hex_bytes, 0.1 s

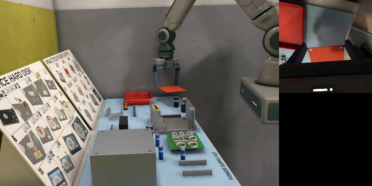R 117 274 1285, 0 100 0, 96 0 29, 95. Base. Camera 369, -1 24 97, 100 3 0

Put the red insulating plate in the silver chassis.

7757B77D67FC7F46BC2DC800800800
